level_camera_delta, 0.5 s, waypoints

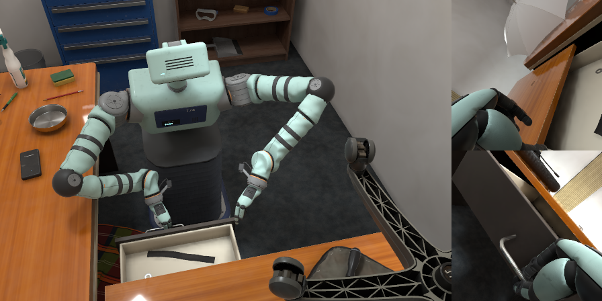R -211 1239 804, 8 99 -15, 45 -17 -88, 0, tips 13 36 103, 18 42 105, 3 37 103. L 50 1070 739, -16 94 -30, 44 34 83, 18, tips 13 -18 104, 13 -61 105, 5 -37 62. Camera 1256, 0 71 70, 100 0 0

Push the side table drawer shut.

R522498399489499495501t500516493i499490496m500499500 L500500500500500500501t500500500i500500500m500500500
